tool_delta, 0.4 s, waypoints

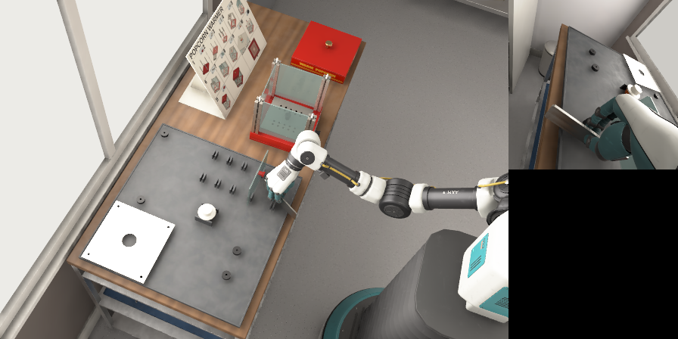R 206 1532 815, 3 100 -2, -76 0 -65, 0, tips 15 40 124, 24 54 125, 6 53 125, -10 40 63, -21 39 57. Base. Camera 1583, 7 86 51, 100 -8 0

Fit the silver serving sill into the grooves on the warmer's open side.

R501500477t502517493i498491496m499491495r500500496l500500497 B500500500
